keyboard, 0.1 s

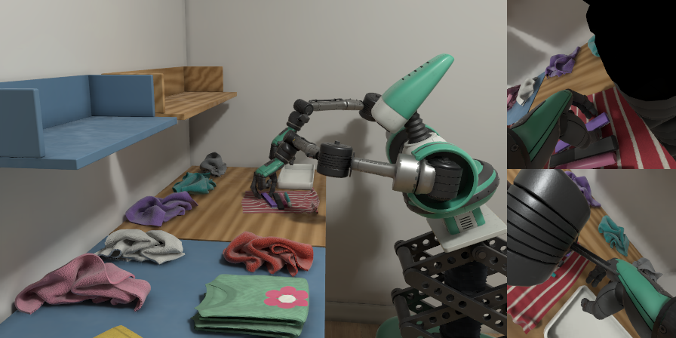R 119 405 1786, 17 99 1, -98 17 -10, 30, tips 15 24 124, 24 69 125, 7 69 125, -10 41 66, -21 39 60. L 39 494 1668, 0 100 -1, 97 0 25, 27, tips 15 -26 124, 24 -68 125, 6 -68 126, -10 -40 67, -22 -39 59. Base. Camera 511, 0 23 97, 100 0 0

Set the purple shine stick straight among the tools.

R> x1 L> x10
